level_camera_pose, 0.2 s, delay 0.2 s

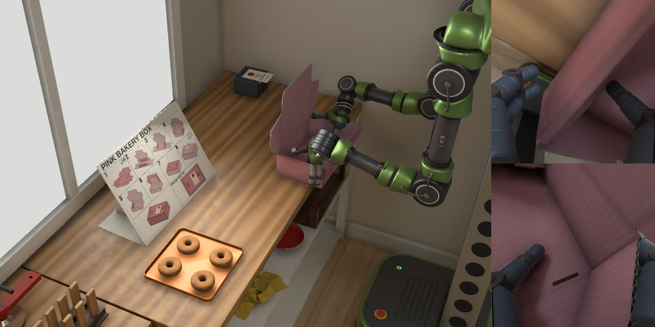R 258 1382 1973, -81 45 -38, -56 -40 72, 73, tips 0 -43 145, 12 49 146, -12 46 147. L 230 1367 1728, -8 98 19, -6 -19 98, 78, tips 0 48 145, 12 -47 147, -12 -46 146. Base. Camera 1414, 0 61 79, 100 0 0
R565845743419545462444460572073t500500500i500500500m500500500 L558842682492598519494481598078t500500500i500500500m500500500 B500500500

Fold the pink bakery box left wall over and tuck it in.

R564848744418546466445456571076t500495501i500497500 L552843684480595523520481596061t500490500i500507500m500508500
